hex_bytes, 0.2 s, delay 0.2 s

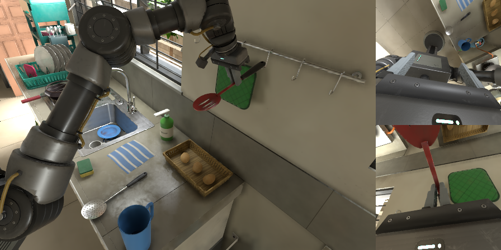R 171 301 657, 42 88 21, -62 12 77, 8. L -502 111 516, 0 100 0, 100 0 -7, 110. Camera 916, 3 60 80, 100 -5 0

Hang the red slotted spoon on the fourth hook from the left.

826813872802793807F1F800800800800800800000
